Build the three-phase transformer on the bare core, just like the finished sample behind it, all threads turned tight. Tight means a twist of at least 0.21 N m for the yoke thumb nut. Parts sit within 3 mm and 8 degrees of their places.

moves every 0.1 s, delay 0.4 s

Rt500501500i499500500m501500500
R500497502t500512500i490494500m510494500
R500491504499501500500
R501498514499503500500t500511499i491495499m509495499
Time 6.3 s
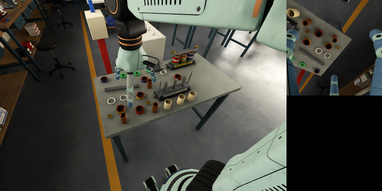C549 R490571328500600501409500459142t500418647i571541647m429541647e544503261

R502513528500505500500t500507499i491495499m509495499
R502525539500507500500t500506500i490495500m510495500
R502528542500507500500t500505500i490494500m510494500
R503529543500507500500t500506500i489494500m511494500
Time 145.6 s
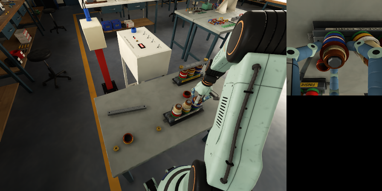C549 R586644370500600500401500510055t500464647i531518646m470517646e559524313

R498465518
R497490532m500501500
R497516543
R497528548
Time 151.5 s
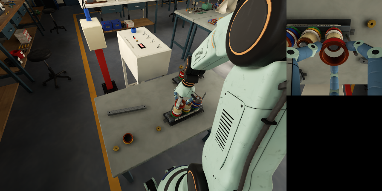C549 R551631355500600500400500510052t500465646i530516646m471517646e543510293

R500518500
R500516500
R500512500
hold
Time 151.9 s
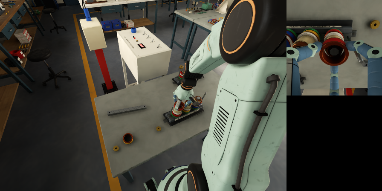C549 R551639355500600499401500510052t500465646i530516646m471517646e543513299

R500501500m512492496
hold
hold
R500501500t500506499i493495498m507496498
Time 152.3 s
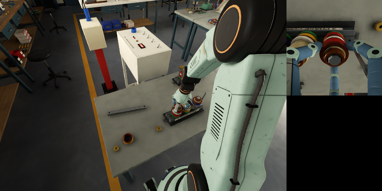C549 R551645355500600499401500510052t500465646i530516646m471517646e544515302

R500500500t500501500i500500501m501500500
R499492500t500498500i502501500m498501500
R499482500t500496500i503502500m496502500
R500470500t500494500i505503499m493504500
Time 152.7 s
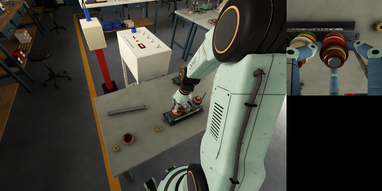C549 R551646355500600500401500510052t500465646i530516646m471517646e544515303

R499460499i505503500
R490460495i503503500
R479468490m498501500
R467486485
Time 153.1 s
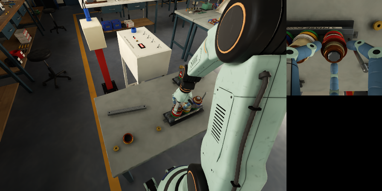C549 R551638355500600500401500510061t500461646i534518646m467519646e543512297

R459504480
R455513477
R454513477
R455512477
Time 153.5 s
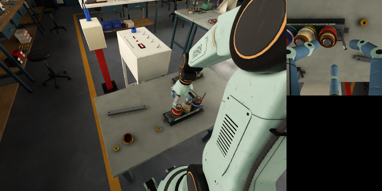C549 R545625352500600500401500510068t500458646i536521646m463521646e541508287

R455513477
R454513477
R454513477
R455513477500500500500
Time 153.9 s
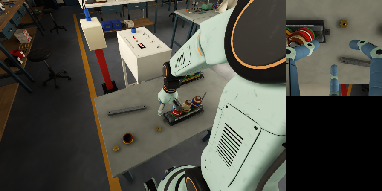C549 R526630342500600500401500510068t500458646i536521646m463521646e537507283

R455513477
R454514477
R454513478
R457513479
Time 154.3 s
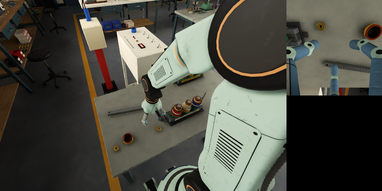C549 R504636331501600500401501510068t500458646i536521646m463521646e531508283

R462512480
R471508486
R482505491
R492503496
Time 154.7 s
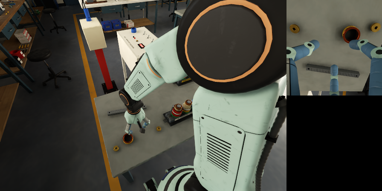C549 R484642321501600500401501510068t500458646i536521646m463521646e521511286

R497501499
hold
hold
R501507501
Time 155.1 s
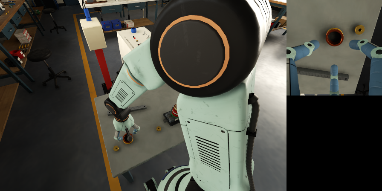C549 R475644317500600500401500510068t500458646i536521646m463521646e516513286

R502515502
R501527502
R501535501
R501537500
R501533500
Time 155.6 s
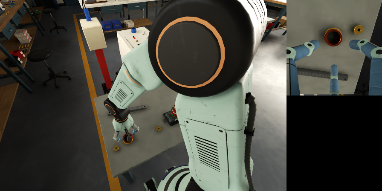C549 R475646317500600500401500510068t500458646i536521646m463521646e514514288

R500524499
R500515499
R500508500
hold
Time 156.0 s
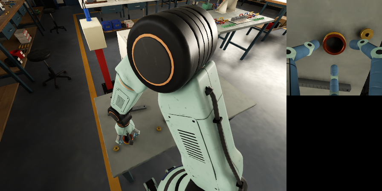C549 R475661317500600500401500510068t500458646i536521646m463521646e505522297

hold
hold
Rt500512500i490494500m510494500
hold
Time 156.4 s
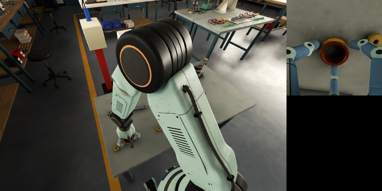C549 R475667317500600500401500510068t500458646i536521646m463521646e503525299

Rt500512500i490494500m510494500
Rt500501499i498499499m501499499
Rt500505498i491494497m508496497
Rt500511496i485491494m514492494
R500496500t500512496i484490494m516492495
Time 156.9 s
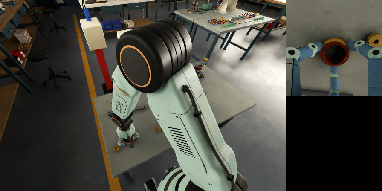C549 R475667317500600500401500510054t500466647i531518647m470518647e503525299

R500488500t500512496m515492495
R501476500
R504463502m514492495
R509455505
R516454508
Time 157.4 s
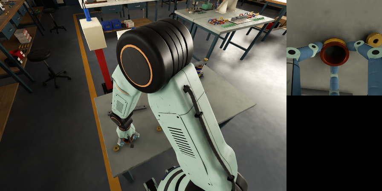C549 R475665317500600500401500510052t500467646i530517646m471517646e504523298

R525459512
R533465516
R538472519
R542479521
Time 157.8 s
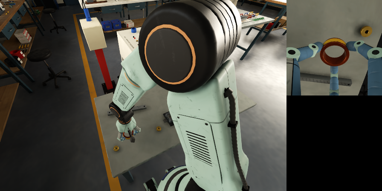C549 R479647319500600500401500510052t500467646i530517646m470517646e517513288

R545484523
R545486523
R546486523500500500500
R545487522
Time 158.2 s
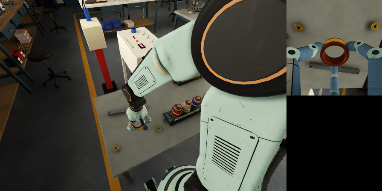C549 R496634327499600500401499510052t500467646i530517646m470517646e530507281

R546487523
R545487523
R546486523
R546486523
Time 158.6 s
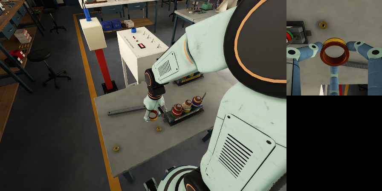C549 R515628337499600499401499510052t500467646i530517646m470517646e536506278

R547487523
R546487523
R545487523
R546488524
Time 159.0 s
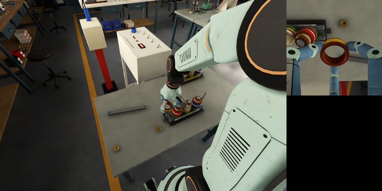C549 R535622346499600499401499510052t500467646i530517646m470517646e539506279

R543496521
R540508519
R530521515
R518531509
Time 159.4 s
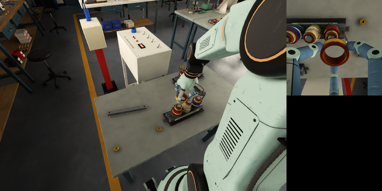C549 R555616356499600499401499510052t500467646i530517646m470517646e543507285

R507532503
R501525500
R500514500
R500506500
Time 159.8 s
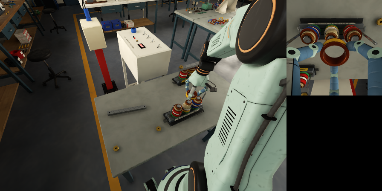C549 R568624362499600499401500510052t500467646i530517646m470517646e548512296

hold
hold
hold
R500507500
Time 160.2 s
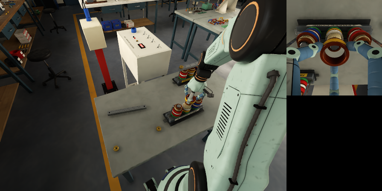C549 R569631362500600499401500510052t500467646i530517646m470517646e549514299

R500514500501500500500
R500517501m514493495
R500516501
R500518500
R500519500
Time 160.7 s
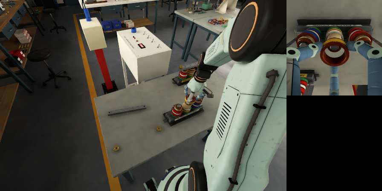C549 R569633362500600500401500510052t500467646i530517646m470517646e550515301

R500516500
R500511499
R500506499
hold
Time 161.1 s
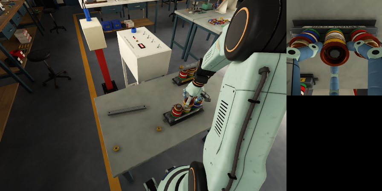C549 R569641363500600500401500510052t500467646i530517646m471517646e551518306

hold
hold
R500500500t500506498i492495497m507496498
R500499500t500500501i499500500m501500500
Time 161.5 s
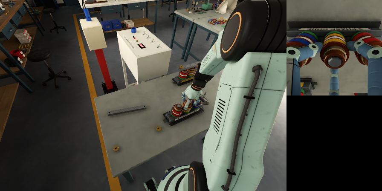C549 R569646363500600500401500510052t500467646i530517646m471517646e551519308

R500492500t500498500i502501500m498501500
R499483501t500496500i503502500m497502500
R495471501500501500500t500496499i504502500m496502500
R489463501500504500500t500496500i503502500
R476464501499509500500t500497500
R463472502499513500500
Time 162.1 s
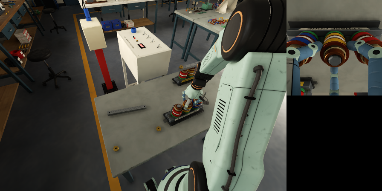C549 R568642363500600500401500510057t500464646i532519646m469518646e551518306

R455486503500516500500m499501500
R452499503500518501500t500499500
R451507503500518501500
R451510504500518500500
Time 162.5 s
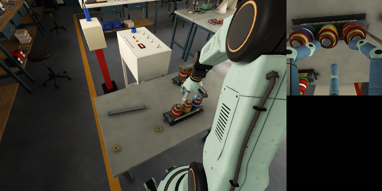C549 R559628363500600500403500522064t500460646i535520646m466520646e545512297

R451510503499517500500
R451509502500517501500
R452510503500518501500
R452510503500518501500
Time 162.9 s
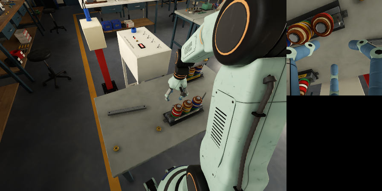C549 R537629365501600501412500548065t500459646i535520646m465520646e539513298

R451510503500518501500
R451510503500518501500
R452510503500518500500
R452510503500518500500
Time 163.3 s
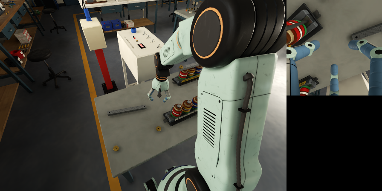C549 R516634366501600500428500569065t500459646i535520646m465520646e531516302

R451510503500518501500
R451510502500518501500
R454509502501517501500
R459508502501515501500
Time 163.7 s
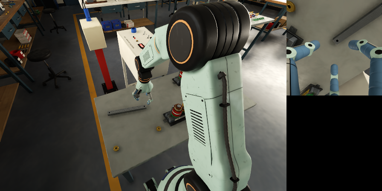C549 R495638368501600500449501586065t500459646i535520646m465520646e522521307

R469507502500511501500
R481504502500507500500
R491502501
hold
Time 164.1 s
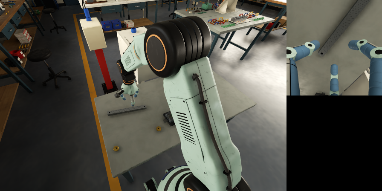C549 R475642369500600500472500596065t500459646i535520646m465520646e512528311

R500500500500500501500
hold
hold
R501508500t500504500i496498500m504498500
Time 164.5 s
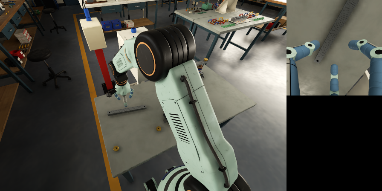C549 R469643369500600500479500598065t500459646i535520646m465520646e509531312

R502517501
R503530502t500504500i496498500
R502541501m502499500
R501544500t500506499i492495498m507495498
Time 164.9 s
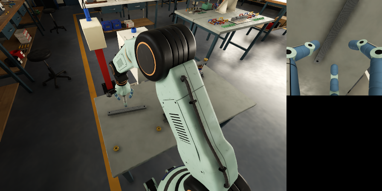C549 R469644369500600500479500598064t500460646i535520646m466520646e509531312

R501539500t500502500i497498500m502498500
R501529500t500507499i491495498m508495498
R500518500t500498501i503502501m497502501
R500508500m497502501
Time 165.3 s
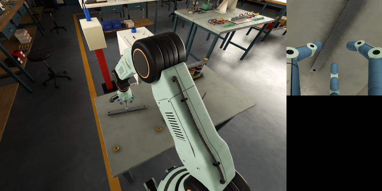C549 R470657370500600500479500598056t500464646i531518646m469518646e507536316

hold
Ri504502501
Ri504502501m497502501
Rt500505500i497498501m503498501
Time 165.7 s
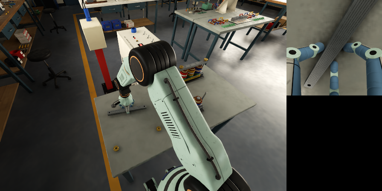C549 R470668370500600500478500598046t500468646i526515645m473515645e504543321

Rt500511500i491495501m508495501
Rm509495501
Rt500503500i490494500m510494500
Rt500506497i494496497m506497497
Rt500518492i481489489m519489489
Rt500530484i471483477m529483478
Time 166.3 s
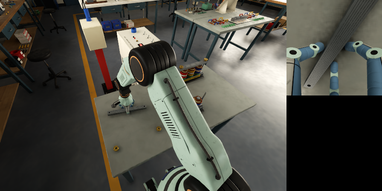C549 R470668370500600500478499598042t500471647i525515647m475515647e504543321

Rt500533482i471481476m528481477
Rt500535481i481481484m519481484
Rt500533482i486480487m514480487
R499500501501501500500i487480488
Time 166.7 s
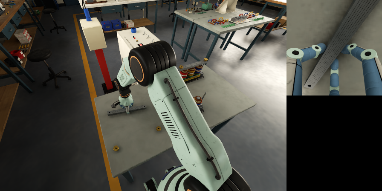C549 R470668370500600500478500598024t500474646i513511643m487511643e504544321

R499498501i488479487m513479486
R500495500
R500493500t500534481i489478487m512478486
R500490500t500535479
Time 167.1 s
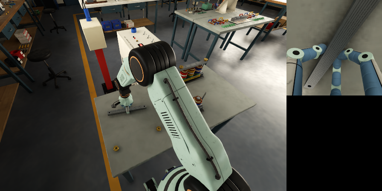C549 R470668370500600500479500598017t500474646i505510640m494510640e504544321

R500489500t500534481i481482481m520482481
R500490500
R500489500
hold
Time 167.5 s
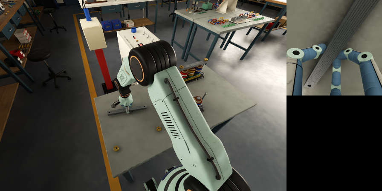C549 R470668369500600500479500598016t500474646i505510640m494510641e504543320

hold
hold
R500499500
R500502499
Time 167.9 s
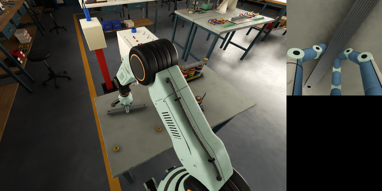C549 R470664370500600501479499598017t500475646i505510641m494510641e505541319

R500504499499499500500
R500503499
R500502500
R501501500
